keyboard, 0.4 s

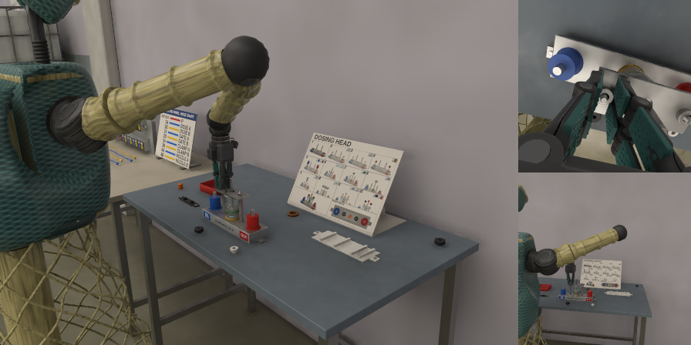R -146 514 1532, 0 100 -1, 60 -1 -80, 16. Base. Camera 668, -1 30 95, 100 4 0

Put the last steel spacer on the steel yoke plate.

> z10
